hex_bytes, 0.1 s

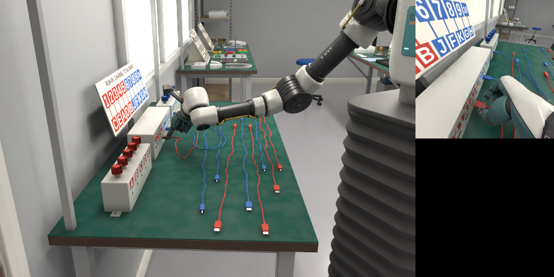R -146 458 1270, -53 85 5, 10 1 100, 4, tips 15 33 124, 16 59 125, 7 45 63, -10 43 56, -22 41 51. Base. Camera 507, 0 35 94, 100 1 0

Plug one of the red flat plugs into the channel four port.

800800800800800800FFF8008417D980D7BF7DA800800800800800800800800800800800800
